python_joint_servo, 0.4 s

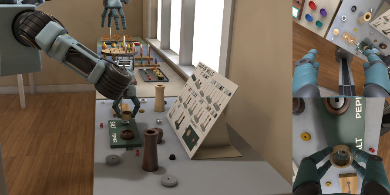R joints 42 43 -60 105 -123 93 89, 434 -180 67, 0 0 -100, -80 60 0, 41, tips 19 -28 131, 19 29 131, -19 30 131, -19 -30 131. L joints 122 12 -109 60 -58 97 -46, 540 75 412, 0 0 -100, 0 -100 0, 112, tips 19 66 131, 19 -66 131, -19 -66 131, -19 66 131. Torso joints 753. Base. Camera -269 -1203 542, 59 75 -31, 79 -62 1
right.servo_j([0.741, 0.755, -1.050, 1.838, -2.150, 1.615, 1.557])
right.gripper.move(0.041)
right.move_thumb(0.019, -0.028, 0.131)
right.move_index(0.019, 0.029, 0.131)
right.move_middle(-0.019, 0.030, 0.131)
right.move_ring(-0.019, -0.030, 0.131)
left.servo_j([2.137, 0.213, -1.894, 1.043, -1.004, 1.697, -0.796])
left.gripper.move(0.112)
left.move_thumb(0.019, 0.066, 0.131)
left.move_index(0.019, -0.066, 0.131)
left.move_middle(-0.019, -0.066, 0.131)
left.move_ring(-0.019, 0.066, 0.131)
torso.move(0.753)
base.move(0.000, 0.000, 0.000)

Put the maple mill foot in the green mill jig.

right.servo_j([0.725, 0.731, -1.073, 1.820, -2.181, 1.589, 1.566])
right.gripper.move(0.026)
right.move_thumb(0.018, -0.017, 0.128)
right.move_index(0.019, 0.010, 0.126)
right.move_middle(-0.019, 0.010, 0.126)
right.move_ring(-0.019, -0.010, 0.126)
